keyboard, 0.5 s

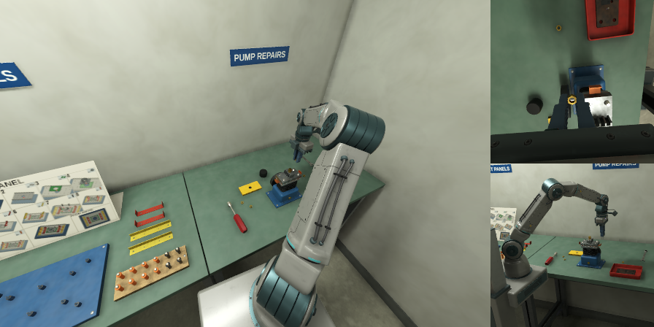R 261 525 641, 1 100 0, 42 0 -91, 12. Base. Head -20 41. Camera 727, 0 66 76, 100 0 0

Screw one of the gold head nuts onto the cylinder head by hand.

> a19 f20 s33 q13 x12
